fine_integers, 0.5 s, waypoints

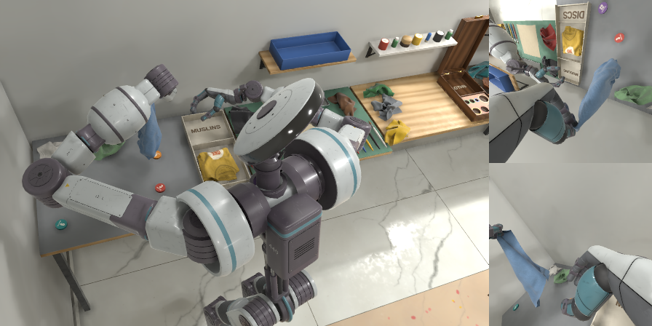R 684 -179 236, -16 87 -47, 98 18 1, 41, tips 21 27 153, 29 88 154, 6 88 154. L 718 21 452, 92 14 -36, 16 71 68, 0, tips 19 -51 153, 30 -61 154, 6 -58 153. Base. Camera -381 511 1531, 45 -42 -78, -58 -81 10
68414,-17854,23627,-13816,-16800,-8466,4073,2139,2725,15299,2950,8825,15447,599,8850,15437,71817,2068,45213,6624,18798,6366,0,1858,-5064,15289,3033,-6124,15450,626,-5828,15310,0,0,0

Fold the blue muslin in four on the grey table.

69518,-17406,23731,-13394,-17038,-8223,4092,2139,2650,15329,2946,8817,15444,601,8868,15443,71741,2638,45064,10094,17654,6818,0,2561,-8216,13828,2821,-3924,14437,693,-5021,14843,-9,9,-1
